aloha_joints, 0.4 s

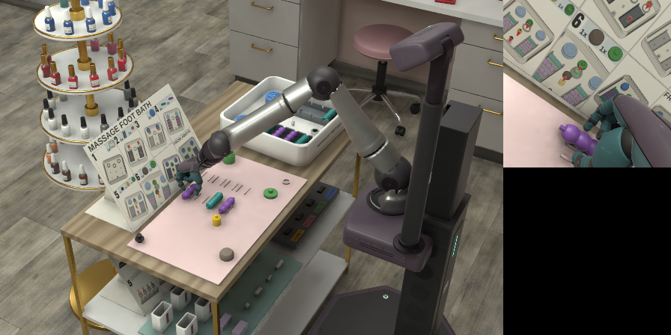R joints -10 42 23 84 -58 33 67, 640 235 29, 0 0 -100, 100 0 0, 20, tips 15 23 124, 15 71 126, 6 44 74, -10 41 66, -21 39 60. Torso joints 548. Base. Camera -449 1700 1474, 41 -69 -60, -86 -51 0
[-0.173, 0.725, 0.396, 1.472, -1.016, 0.581, 1.162, 0.21, 0.015, 0.023, 0.124, 0.015, 0.071, 0.126, 0.006, 0.044, 0.074, -0.010, 0.041, 0.066, -0.021, 0.039, 0.060, 0.548, 0.000, 0.000, 0.000]

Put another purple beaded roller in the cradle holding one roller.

[-0.174, 0.725, 0.394, 1.473, -1.017, 0.578, 1.164, 0.14, 0.015, 0.027, 0.125, 0.015, 0.066, 0.125, 0.006, 0.043, 0.074, -0.010, 0.041, 0.066, -0.021, 0.039, 0.060, 0.548, 0.000, 0.000, 0.000]
